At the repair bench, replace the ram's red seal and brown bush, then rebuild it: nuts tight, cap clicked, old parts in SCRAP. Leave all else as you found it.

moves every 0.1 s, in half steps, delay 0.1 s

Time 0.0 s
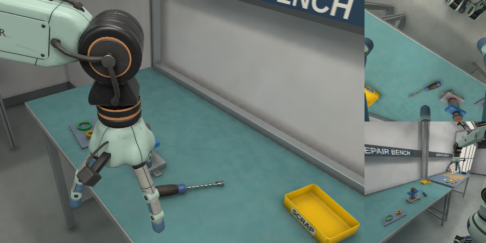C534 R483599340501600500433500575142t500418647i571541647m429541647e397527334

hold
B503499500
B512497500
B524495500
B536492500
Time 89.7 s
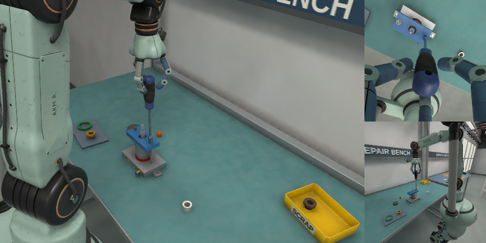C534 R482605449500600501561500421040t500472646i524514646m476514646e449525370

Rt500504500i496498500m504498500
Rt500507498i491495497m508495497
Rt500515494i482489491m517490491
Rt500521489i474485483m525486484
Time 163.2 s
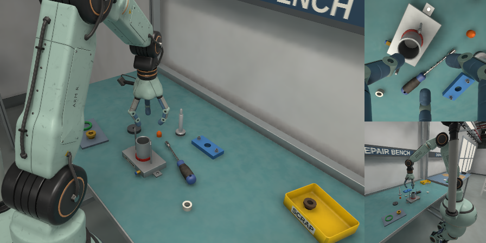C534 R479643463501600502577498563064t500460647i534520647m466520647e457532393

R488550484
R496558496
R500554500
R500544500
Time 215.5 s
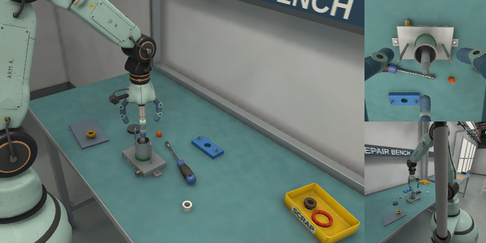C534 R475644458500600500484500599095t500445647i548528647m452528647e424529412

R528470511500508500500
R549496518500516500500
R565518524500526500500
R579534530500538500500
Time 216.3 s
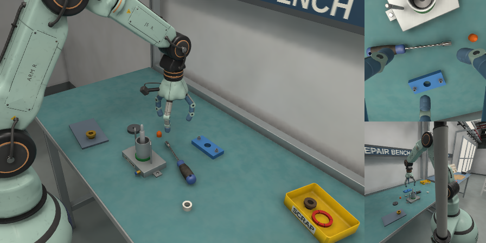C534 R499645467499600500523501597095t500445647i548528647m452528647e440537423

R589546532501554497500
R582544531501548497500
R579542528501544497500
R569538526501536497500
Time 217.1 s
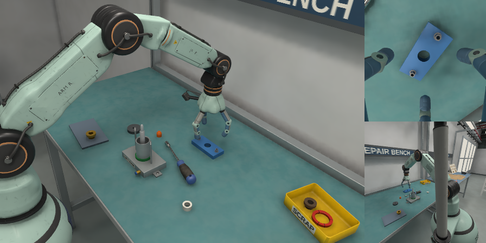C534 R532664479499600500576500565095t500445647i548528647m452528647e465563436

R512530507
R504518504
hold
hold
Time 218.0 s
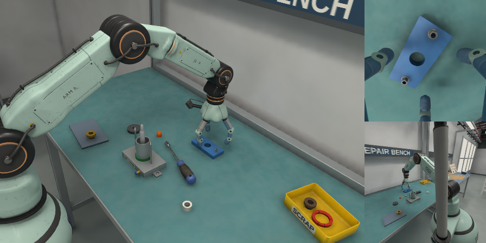C534 R534673480500600501577499564095t500445647i548528647m452528647e469570438

R500528500
R500520500
R500510500
R500504500
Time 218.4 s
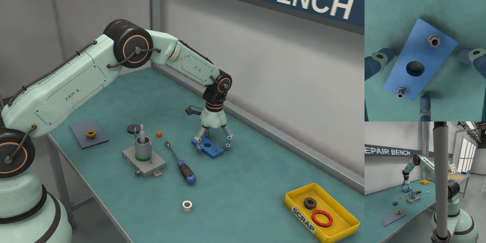C534 R534679480500600501577499564095t500445647i548528647m452528647e471573439

hold
hold
Rt500506500i495497500m505497500
Rt500512500i490494500m510494500
Ri490494500m510494500
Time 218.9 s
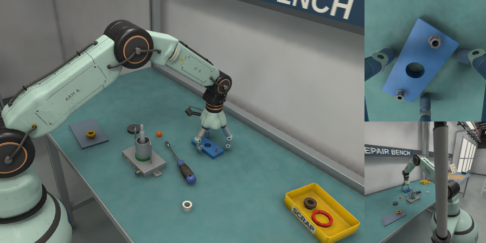C534 R534679480500600501577499564093t500446647i547527647m453527647e471573439

Rt500503500i490494500m510494500
Ri499499500m501500500
Rt500510498i489493498m511494498
Rt500522495i479487493m521487493
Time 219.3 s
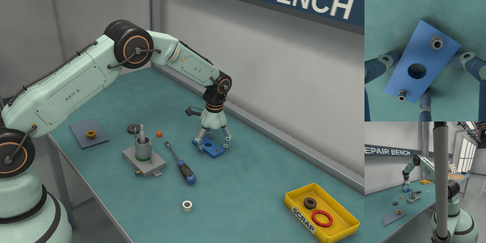C534 R534679480500600501577499564073t500453647i537522647m463522647e471573439

Rt500527492i470482487m529482488
R500498500t500527492i478483489m522483490
R500490500t500534489i483480491m518481491
R500478500t500532491i491480495m511480494
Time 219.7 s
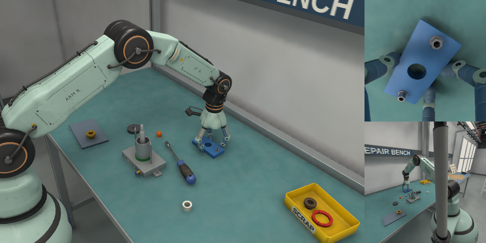C534 R534679480500600501577499564051t500456646i519519642m480519643e471573439

R496464497t500531491i492479495m509479494
R491452495t500530491i494479494m507479494
R480440492t500529492i496480495m504480495
R468436489t500527493i499481496m502481496
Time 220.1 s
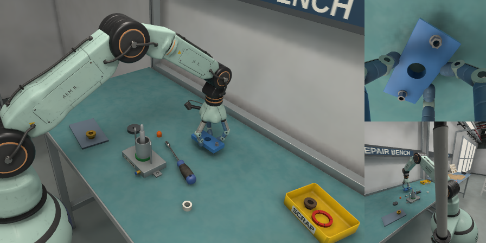C534 R533671480501600501577499564051t500455647i520518644m480519644e469569438

R457436485i501482497m500481497
R451442482t500527493i502482497m499481497
R446448480i502482497
R443452479t500528492i502481497m499481496
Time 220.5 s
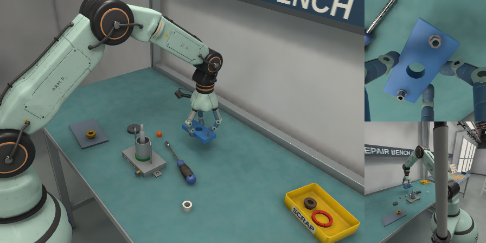C534 R524658476501600501577498564051t500454647i520518644m479518644e460556434

R440456478
R436458478t500530491i502480496m500480495
R436460478t500532491i500479496m501479495
R438460477t500534490i499479495m502478494
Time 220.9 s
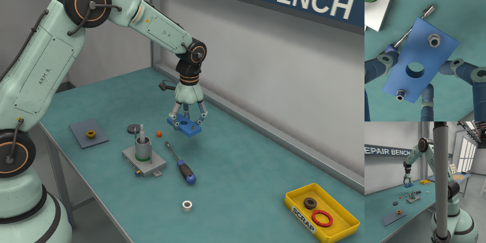C534 R510649471501600501577498564051t500453647i521516644m479517644e449545428

R438462477i498478494
R438464479m502478494
R443466479499502503500
R448468481i499479495
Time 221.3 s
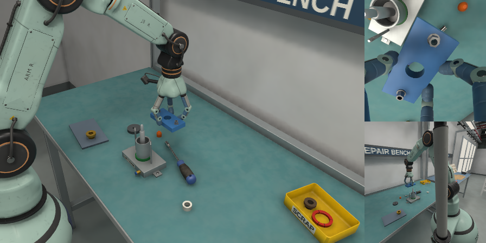C534 R497642467501600501577498564051t500453647i521516644m479516644e438536421

R451470482
R452474484
R454480485
R460488486
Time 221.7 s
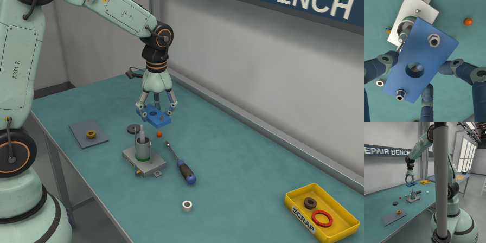C534 R486636463501600501578499563051t500453647i521516644m479516644e428531415

R465500488
R472510489
R483516493
R492518497
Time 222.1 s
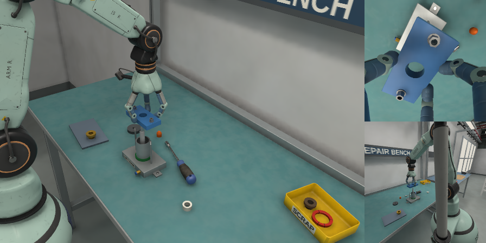C534 R480636460500600501577499563051t500453647i521516644m479516644e423528411

R496512500
hold
hold
hold
R502506499499502503500
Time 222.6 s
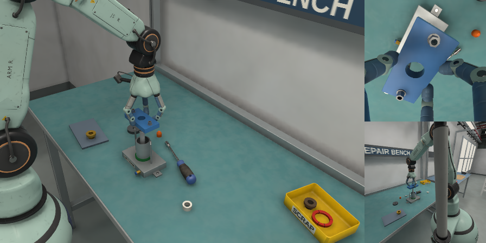C534 R478639460500600501578499563051t500453647i521516644m479516644e424529412

R504514500497504504500
R503528501
R500538500
R500540500
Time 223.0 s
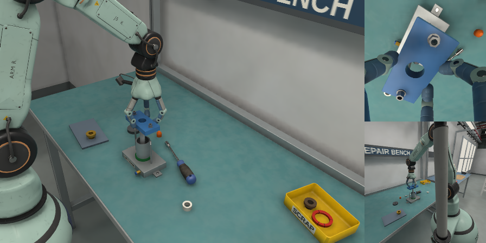C534 R479642460498600500579501562051t500453647i521516644m479516644e426530414

R500538500t500535489i500479495m501478495
R500534500
R500530500
R500524500
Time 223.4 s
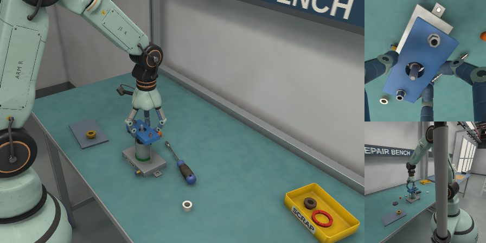C534 R479651460498600500579502562051t500453647i521516644m479516644e430532417

R499520498
R499516498
R499520498
R500510500
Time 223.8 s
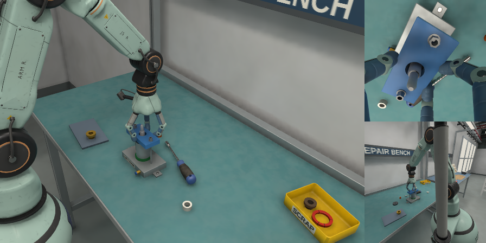C534 R479655460498600500579502562051t500453647i521516644m479516644e432533419

R500500500
hold
hold
R500500500t500518496i499490498m501490498
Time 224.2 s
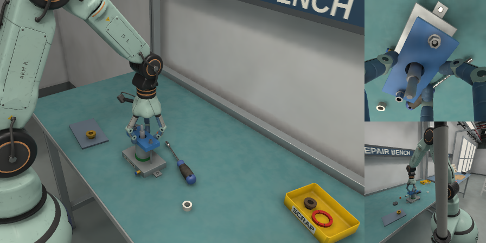C534 R479657460499600500579501562051t500453647i520516644m479516644e433533420

Rt500501500i499500500m501500500
Rt500498500i502501500m498501500
Rt500496500i504502500m496502500
Rt500491500i517507501m483507501
Rt500486500i528512502m473511502
Rt500493500i522509502m478508502
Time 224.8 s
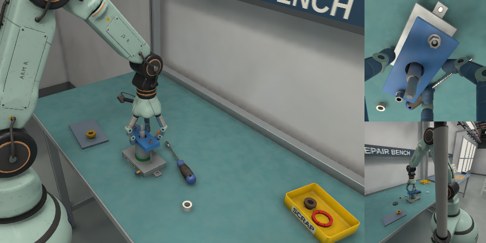C534 R479657460498600500579501562070t500445647i530521645m470521645e433533420

Rt500501500i512504501m489504501
Rt500507500
Rt500506500
hold
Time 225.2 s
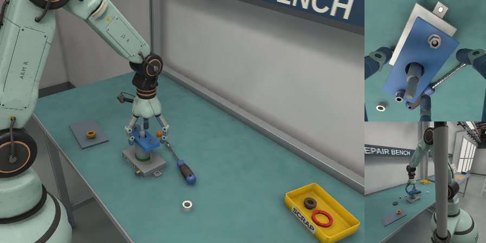C534 R479657460498600500579501562095t500442647i547527646m454527647e433533420

hold
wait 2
R500488500
R500468500
R500444500
